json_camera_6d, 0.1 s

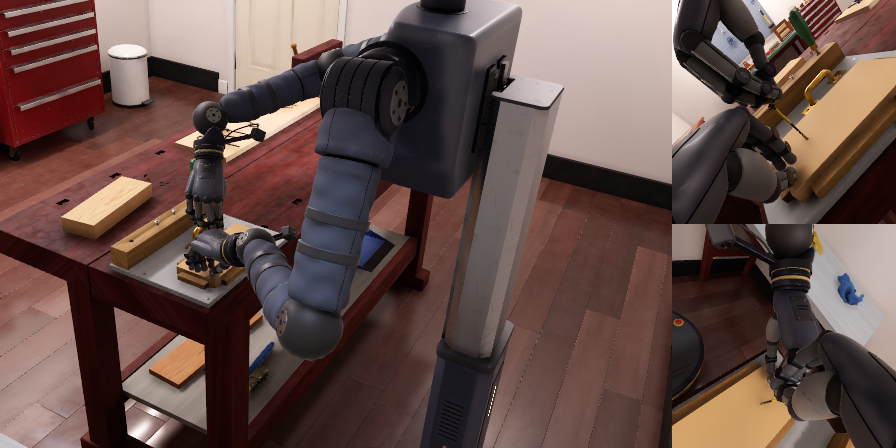R -249 2 1444, -1 86 51, 0 51 -86, 0, tips 15 47 122, 22 51 124, 9 52 126, -13 47 122, -28 50 109. L -260 90 1434, -32 64 69, 60 71 -38, 2, tips 14 -39 123, 21 -55 126, 4 -55 125, -12 -56 122, -28 -58 109. Base. Camera 848, 7 -86 -50
{"right": {"position": [-0.249, 0.002, 1.444], "rotation": [1.000, 0.008, 0.009, 0.004, 0.510, -0.860], "gripper": 0.000, "thumb": [0.015, 0.047, 0.122], "index": [0.022, 0.051, 0.124], "middle": [0.009, 0.052, 0.126], "ring": [-0.013, 0.047, 0.122], "little": [-0.028, 0.050, 0.109]}, "left": {"position": [-0.260, 0.090, 1.434], "rotation": [0.733, -0.293, 0.614, 0.598, 0.708, -0.376], "gripper": 0.002, "thumb": [0.014, -0.039, 0.123], "index": [0.021, -0.055, 0.126], "middle": [0.004, -0.055, 0.125], "ring": [-0.012, -0.056, 0.122], "little": [-0.028, -0.058, 0.109]}, "base": [0.000, 0.000, 0.000]}

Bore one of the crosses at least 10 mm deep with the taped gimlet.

{"right": {"position": [-0.252, 0.004, 1.436], "rotation": [0.935, 0.193, -0.298, -0.355, 0.459, -0.814], "gripper": 0.000, "thumb": [0.021, 0.081, 0.100], "index": [0.019, 0.033, 0.115], "middle": [0.005, 0.040, 0.119], "ring": [-0.012, 0.045, 0.121], "little": [-0.028, 0.050, 0.109]}, "left": {"position": [-0.260, 0.099, 1.436], "rotation": [0.732, -0.292, 0.615, 0.601, 0.701, -0.383], "gripper": 0.018, "thumb": [0.015, -0.022, 0.127], "index": [0.021, -0.055, 0.125], "middle": [0.004, -0.055, 0.125], "ring": [-0.012, -0.056, 0.122], "little": [-0.028, -0.058, 0.109]}, "base": [0.000, 0.000, 0.000]}
